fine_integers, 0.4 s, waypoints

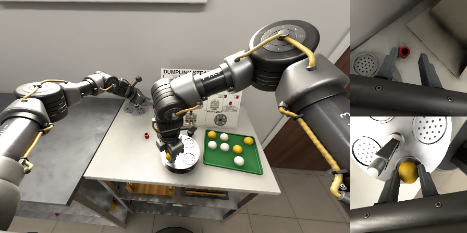R 412 53 93, 1 0 -100, -78 -62 0, 32. L 766 218 68, 42 -56 -71, -80 -60 0, 38. Base. Camera 132 8 583, 71 7 -70, 9 -100 0
41247,5288,9348,28272,-13695,151,3229,76646,21763,6843,23549,-11681,9619,3750,0,0,0

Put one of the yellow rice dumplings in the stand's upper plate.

41243,5335,9407,28282,-13685,-83,3070,77218,21639,6083,23615,-11579,9739,3750,8,0,0
